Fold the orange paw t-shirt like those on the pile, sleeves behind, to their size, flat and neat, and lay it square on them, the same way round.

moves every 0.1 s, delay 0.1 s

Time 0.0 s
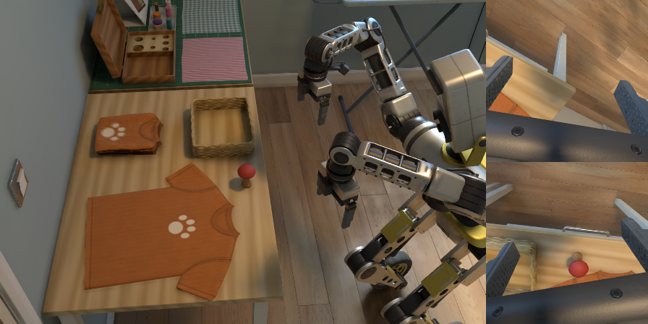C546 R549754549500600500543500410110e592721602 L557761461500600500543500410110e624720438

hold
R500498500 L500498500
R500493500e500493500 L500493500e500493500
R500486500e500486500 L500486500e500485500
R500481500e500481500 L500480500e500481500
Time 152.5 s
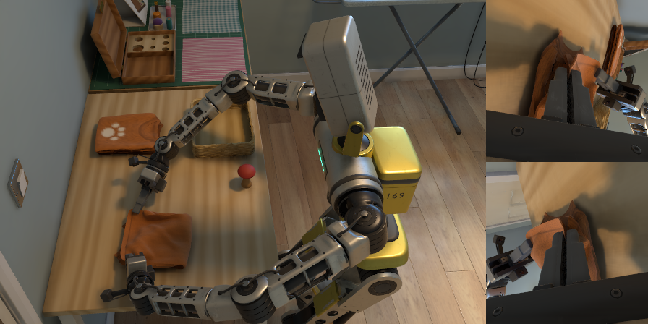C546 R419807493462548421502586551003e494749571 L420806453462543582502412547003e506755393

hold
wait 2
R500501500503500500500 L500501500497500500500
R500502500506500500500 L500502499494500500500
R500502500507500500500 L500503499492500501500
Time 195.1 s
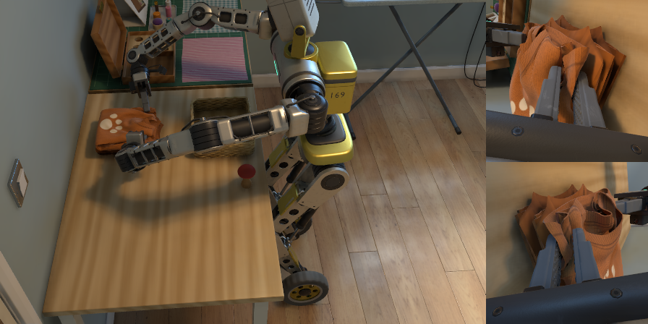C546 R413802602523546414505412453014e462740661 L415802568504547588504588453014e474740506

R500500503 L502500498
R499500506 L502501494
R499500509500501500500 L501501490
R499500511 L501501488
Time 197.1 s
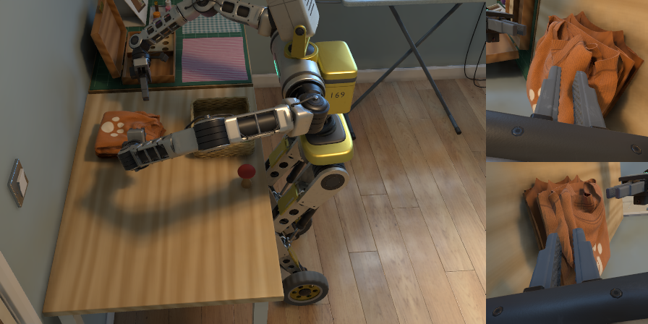C546 R412792609516547413504412453014e465732669 L417792560498547588505588453015e478730497

hold
hold
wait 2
R501499499501503502500 L500499501499498501500
R502498497502505503500 L501498501498496503500
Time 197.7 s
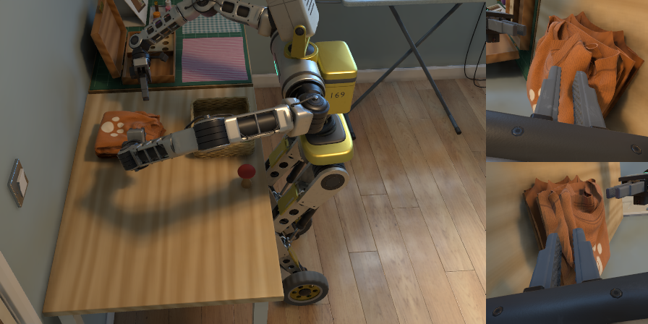C546 R412792609516547413504412453014e465732669 L417792560498547588505588453015e478730497

R503497497502507504500 L501497500498494505500
R502497496502508505497 L501497500498493505497
R502497496502508506497 L501497500498493505497
R502497496502509506500 L501496500497493505500
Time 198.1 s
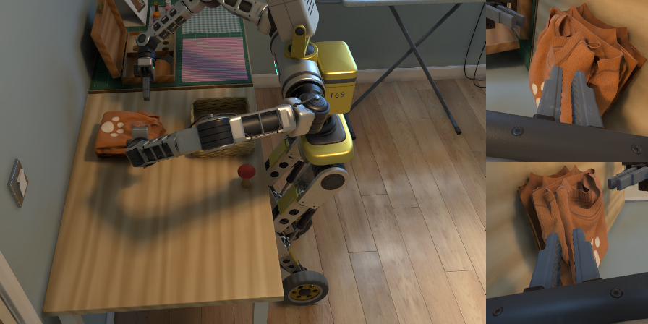C546 R413791608503550414505414450014e469726674 L418791560487550586504587450012e481725493

R502497496502510506500 L501496500497492506500
R502496495502511507500 L501496500497491507500
R502496495503511507500 L501496500497491507500
R502496495503512507500 L500496500496490507503e508491492
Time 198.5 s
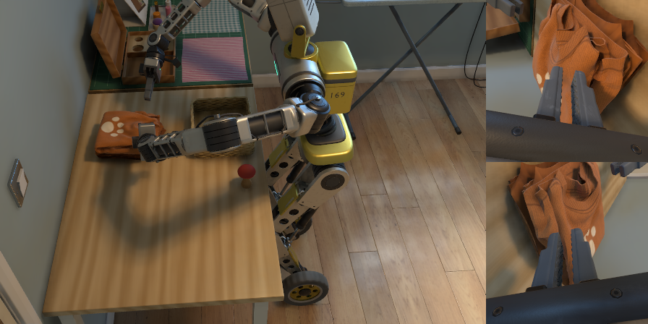C546 R414790606484552416506416446011e474721681 L418790560471551581502585447012e485721487

R502496495503513508500e511494511 L499496501496489507500e507493493
R501496494503513509503e509497509 L499497501496489508494e508500490
R500497494503513509500e508505511 L499497500496490508500
R500497494503513508496 L499498500496490508500
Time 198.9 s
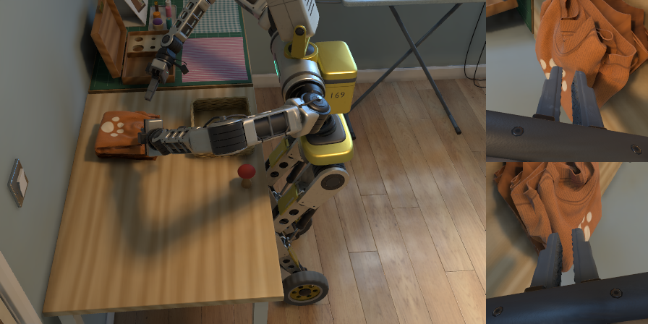C546 R415788603462553424505419441014e478718686 L418788561453552571501581442007e489719483

R500498495503513508500 L499498501496489508500
R499498496503513508500e506535514 L499498500496489507500e509537483
R499499496505511506500e502527507 L498498500495491505500
R500500496506507503500e496511497 L499501500494495502500
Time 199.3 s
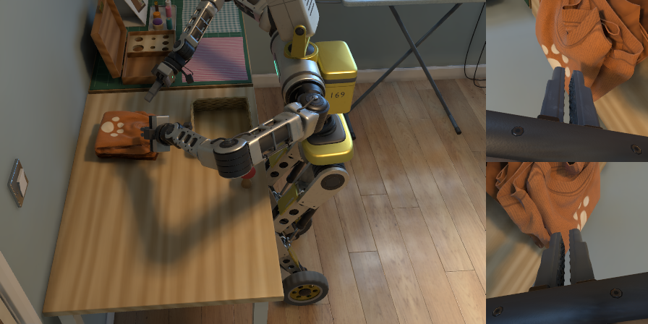C546 R415787601442550436503423437008e481728691 L417787561437550559503578437007e493730476

R501501494508500497500e491488489 L501502503492501497503
R502503493510494492503e488468481 L502503504491506492503e487452526
R502503494508494492503 L501502503492506491497e489450530
R501501497506496494500 L499501499494504494500
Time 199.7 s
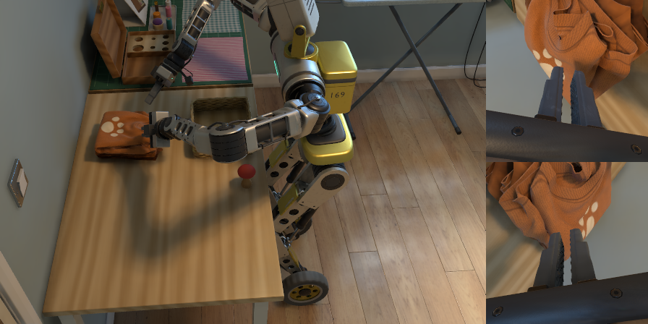C546 R415788598446561442500431427011e478724687 L418788562442561554505569428004e490723481

R502501497505496495496e494471480 L496499499495501497500e497491509
R502501497505496495500e495473478 L499500500495502495500e500522489
R502502497506496495500e496474477 L503504499495505493500e500523489
R500501497506497495500 L504502501495506493500
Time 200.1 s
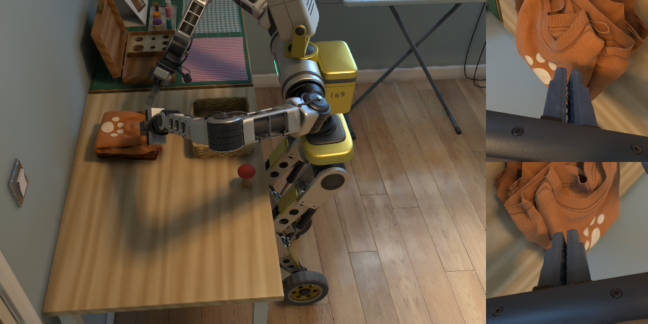C546 R416788597455570444500438422003e475712678 L417788562449569551507563423004e488718485

R500501498505497495500 L502501503495505494500
R501501497506496494495 L501502503494504494495
R502502496507495493500 L500502502493505493500
R502502496508494492500e492517499 L500501502492506492500
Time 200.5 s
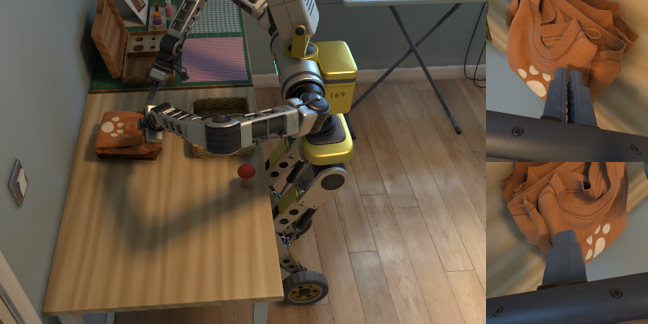C546 R416789595464578449499445416000e474708673 L418789563460578548507555417000e486721486

R502502496508494492500e491518497 L501502502492506491500
R502502497508494492500e491514494 L500501503493506492500
R502501496507494493500 L500501502494505493500
R501501496506495494500 L500501501494505493500
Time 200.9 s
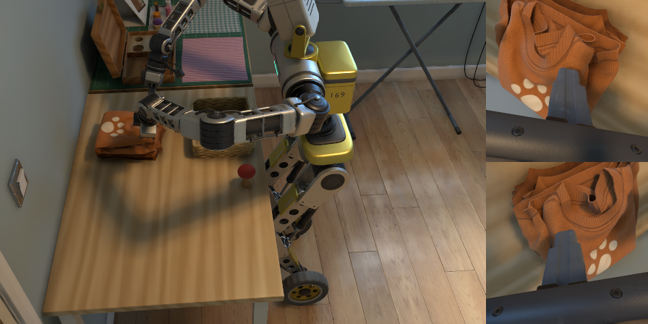C546 R417789594479587457501456410000e470715672 L418789564475587542505545411000e482722492

R500501497506496495500 L500501501494504494500
R500501498505497496500 L499501502496503496500
L499501501498502498500
L500500500
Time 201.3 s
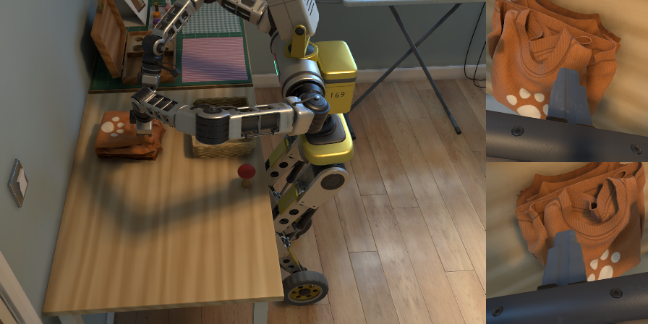C546 R418790593487592463504463407000e467716667 L418790564484592537503538408000e479723497

R500500500500500500500
hold
hold
R500502498499500499500 L500502501
R500503497 L500504502501500499500
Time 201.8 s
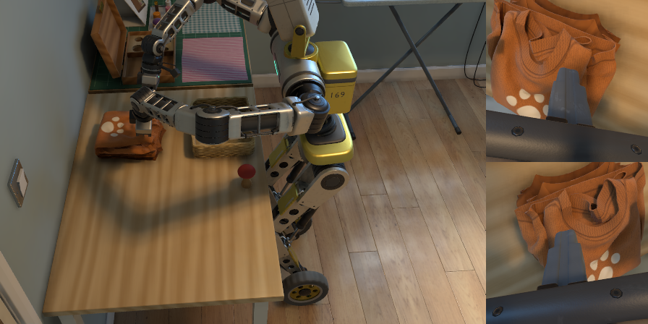C546 R418790592487592463504463407000e467716666 L418790564485592537503538407000e479723498

R500505496498500499500 L500506503502500499500
R500507495498500499500 L500507503502500499500
R500509496498499499500 L500508503502500499500
R500509496497499499500 L500509503503500499500
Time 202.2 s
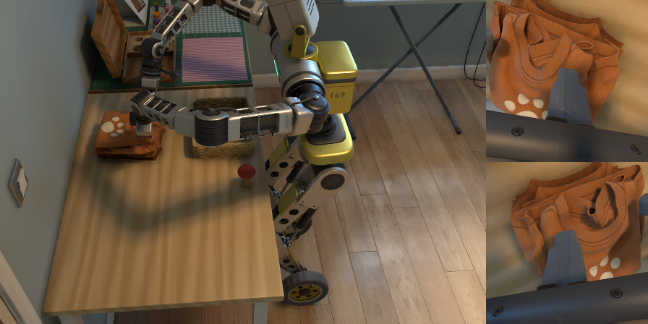C546 R418793591489591460503460408000e466718666 L418793566486591539504540408000e479725498

R501511497497500498500 L500511503503500499500
R501512498498500499500 L500512502
R500512499 L501512501501501500500
R500511500499500500500 L500512500
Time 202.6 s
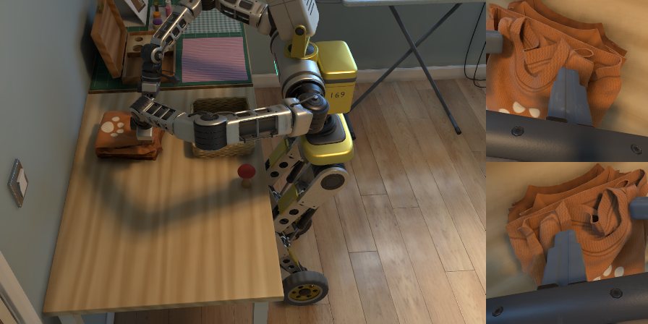C546 R418798589491590457503457410000e465722666 L418798567487590542504543410000e478729498

R500511499 L500511500501500500500
R500509500 L500509500
hold
R500501500
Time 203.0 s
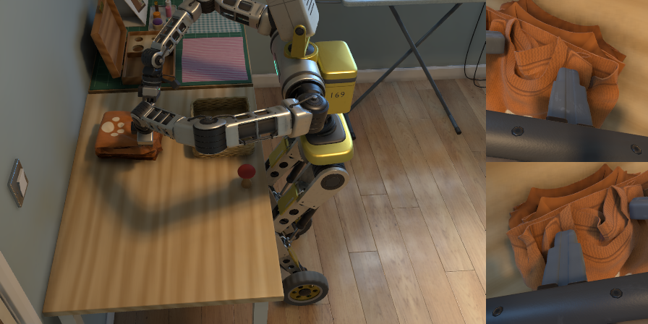C546 R418802589491589456503456410000e465725666 L418801567487589543503544410000e478732498

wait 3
R500501500 L500503500
R500502500
L501502500
R500502500
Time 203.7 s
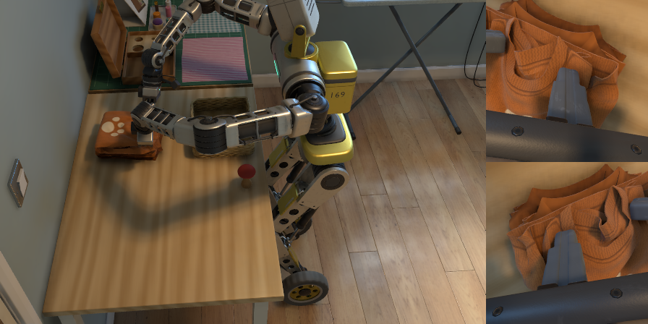C546 R418802589491589456503456410000e465725666 L418801567487589543503544410000e478732498

hold
L500503500
R500501502 L500503498
R500501504 L501503497
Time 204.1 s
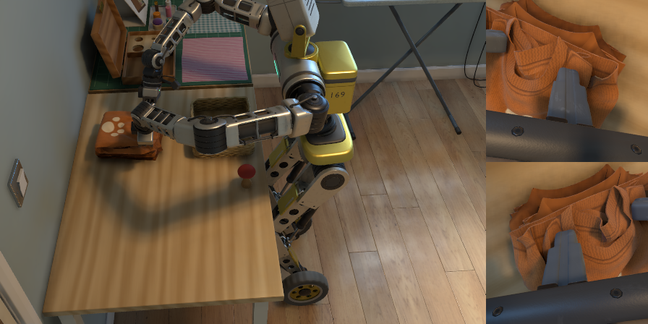C546 R418802589491589456503456410000e464726665 L418801567487589543503544410000e478732498

R500502505 L501503496
R499502505 L500503495
R499501505 L500503495
R499501505 L500503495
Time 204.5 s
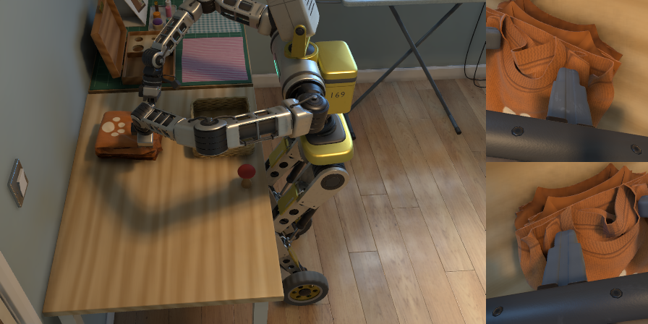C546 R418802591491589456503456410000e465726667 L418802566487589544503544410000e478732497

R500501505 L501503495
R500502505 L501503495
R499502505 L500503495
R499502505 L500503495
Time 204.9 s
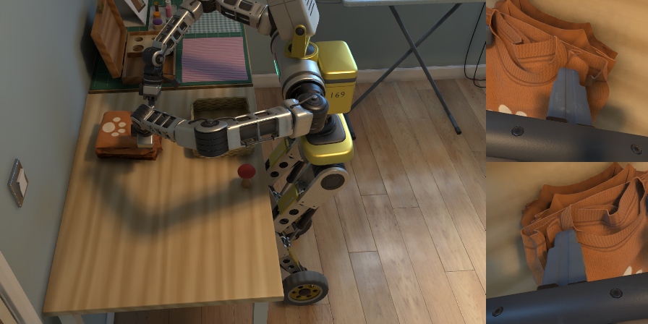C546 R418802593491589456503456410000e466726668 L418802564487589544503544410000e479732496

R500502505 L500503495
R500501505 L500503495
R500502505 L500503495
R499502504 L500502496
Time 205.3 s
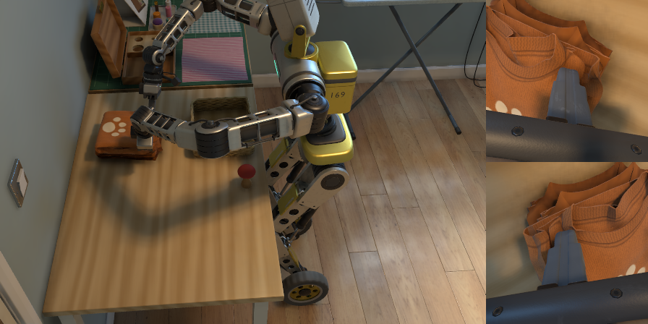C546 R418802595491589456503456410000e466726670 L418802562487589544503544410000e479732495

R499502503
hold
L500501499
hold
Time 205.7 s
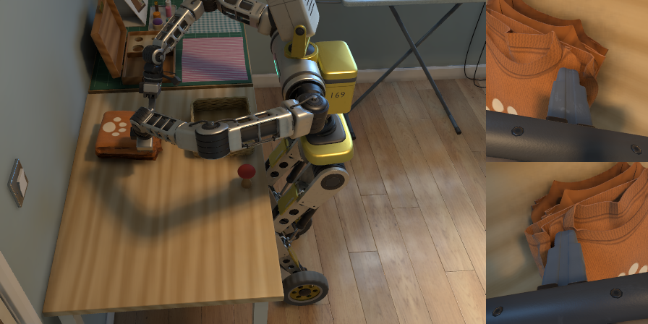C546 R418802595491589456503456410000e466727670 L418802561487589543503544410000e479733494

hold
L500502500
hold
R500501502 L500502499
L500502498
R499502503 L500502497
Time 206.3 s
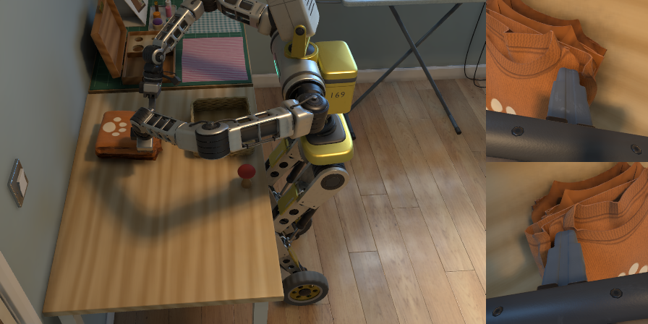C546 R418802596491589456503456410000e467727671 L418802561487589543503544410000e479733494

L500502497
R499501503 L500502497
L500502498
hold
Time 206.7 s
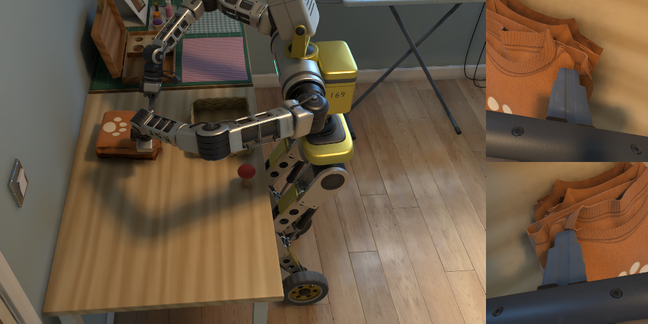C546 R418803597491589456503456410000e467727671 L418803560487589543503544410000e480733493

L500501499
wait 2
R500501501
R500497501 L500498500
R500491501 L500491499
